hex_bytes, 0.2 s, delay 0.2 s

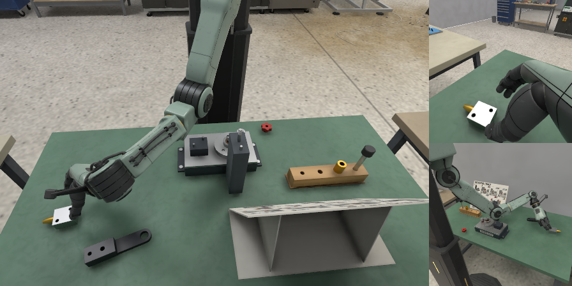R -381 601 333, -49 84 -22, -40 0 92, 68, tips 19 13 149, 31 100 150, 8 100 150, -13 48 80. Base. Camera 677, 1 73 68, 100 -2 0

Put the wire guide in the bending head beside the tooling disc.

7F18018188008008006A0800800800800800800800800800800800800800800800
